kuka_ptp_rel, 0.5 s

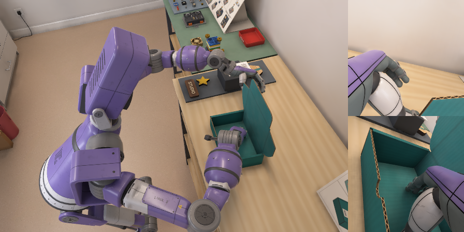R joints 108 35 -84 100 70 -53 14, 548 -7 875, 2 2 -100, 60 80 3, 96, tips 15 -12 123, 21 102 126, 4 106 125, -13 107 122. L joints 97 49 -60 81 88 -37 50, 689 165 981, 15 -80 -57, -98 -19 0, 54, tips 15 -12 124, 21 -81 125, 4 -81 125, -13 -82 122. Torso joints 363. Base. Camera 295 -638 1898, 3 64 -77, 98 -16 -10

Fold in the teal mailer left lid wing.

R: SET_thumb({thumb_x -0.1, thumb_y -5.3, thumb_z -1.4})
R: SET_index({index_x 0.0, index_y 3.5, index_z -1.5})
R: SET_middle({middle_x 0.1, middle_y 2.0, middle_z -0.7})
L: PTP_REL {A1 -1.25, A2 3.01, A3 0.11, A4 5.21, A5 -1.41, A6 0.56, A7 2.92}
L: GRIP(53.8)
